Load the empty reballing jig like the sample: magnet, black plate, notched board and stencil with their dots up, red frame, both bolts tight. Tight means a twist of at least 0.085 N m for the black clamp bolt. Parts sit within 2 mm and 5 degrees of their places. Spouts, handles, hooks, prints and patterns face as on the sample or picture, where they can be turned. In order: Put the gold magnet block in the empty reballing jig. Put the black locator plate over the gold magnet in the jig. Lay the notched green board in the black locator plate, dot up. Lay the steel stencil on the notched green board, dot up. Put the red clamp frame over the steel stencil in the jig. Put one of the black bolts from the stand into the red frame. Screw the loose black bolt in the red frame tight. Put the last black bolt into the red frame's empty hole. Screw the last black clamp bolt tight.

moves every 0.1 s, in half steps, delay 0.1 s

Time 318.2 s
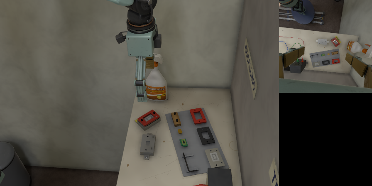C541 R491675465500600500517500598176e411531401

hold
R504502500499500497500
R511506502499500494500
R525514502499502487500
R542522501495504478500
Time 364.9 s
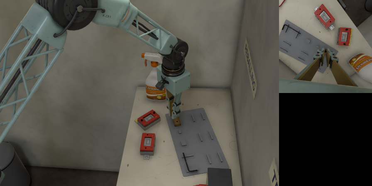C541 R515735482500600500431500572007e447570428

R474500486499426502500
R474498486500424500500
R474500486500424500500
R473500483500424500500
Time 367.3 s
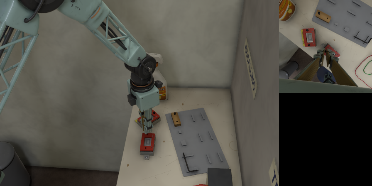C541 R486737466500600500544500410007e434556422

hold
hold
R500502500
R500504500
R499508502
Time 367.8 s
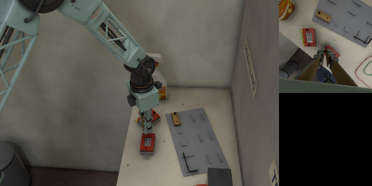C541 R486737466500600500543500410007e435556423

R499510502
R500512500
R500512500
R500512500
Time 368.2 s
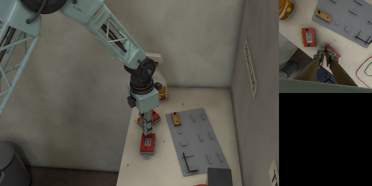C541 R486740466500600500543500410007e436557424

R500512500
R500510500
R500506500
R500504500
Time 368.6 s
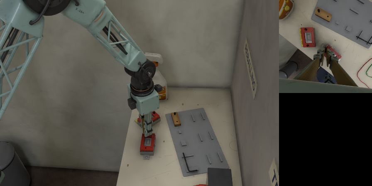C541 R486742465500600500543500410007e437558424

hold
hold
hold
R500500500502516501500
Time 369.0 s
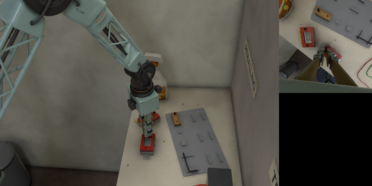C541 R486742465500600500543500410007e437559425

R500500500500536500500
R500500500500558500500
R500500500500572500500
R500500500502580501500
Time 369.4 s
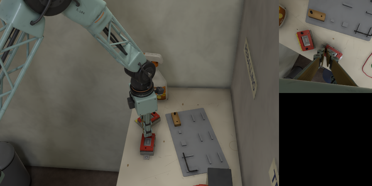C541 R486742466500600500514500401007e437559424

R500500500500582500500
R500500500500582500500
R500498500500580500500
R498498499500582500500
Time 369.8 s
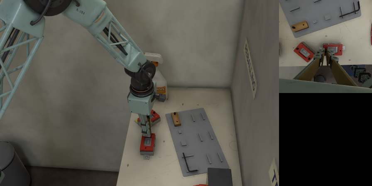C541 R486742466500600500449500414007e437559425

R498498499500582500500
R499498497500582500500
R499498497500582500500
R499498497500582500500
